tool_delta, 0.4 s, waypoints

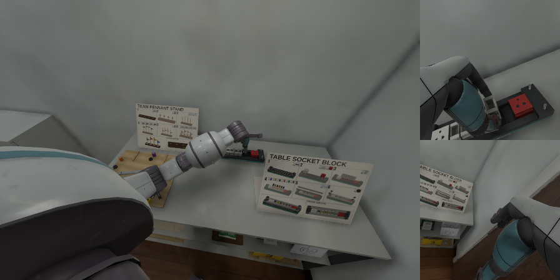R 466 143 -284, 0 100 0, 56 0 83, 119, tips 21 -14 152, 30 130 154, 6 130 154. L 219 634 595, 25 97 -3, -14 0 -99, 24, tips 21 -26 153, 23 -86 154, 9 -55 79. Base. Head 34 44. Camera 731, 0 70 72, 100 0 0

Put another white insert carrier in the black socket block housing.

R500500500t500500500i500500500m500500500 L496500515500500499485t501486497i501513497m500500500 B500500500
